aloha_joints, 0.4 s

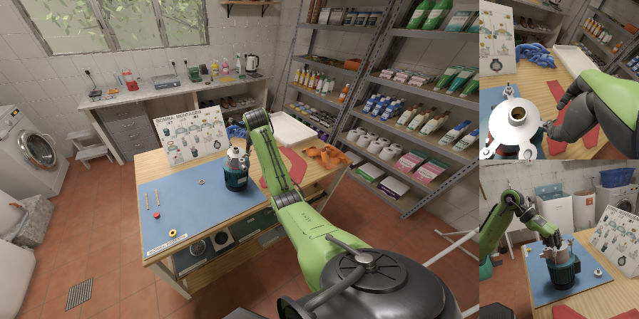R joints 42 21 93 -102 42, 628 -346 282, 12 11 -99, 67 -74 0, 19, tips 15 23 124, 15 71 126, 7 44 74, -10 40 66. Torso joints 785. Base. Head -27 42. Camera 125 -38 727, 66 -34 -67, -45 -89 0
[0.729, 0.374, 1.629, -1.780, 0.726, 0.20, 0.015, 0.023, 0.124, 0.015, 0.071, 0.126, 0.007, 0.044, 0.074, -0.010, 0.040, 0.066, 0.785, 0.000, 0.000, 0.000, -0.470, 0.730]

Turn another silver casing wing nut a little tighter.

[0.771, 0.363, 1.587, -1.792, 0.465, 0.20, 0.015, 0.023, 0.125, 0.015, 0.071, 0.126, 0.007, 0.044, 0.074, -0.010, 0.040, 0.066, 0.785, 0.000, 0.000, 0.000, -0.472, 0.730]
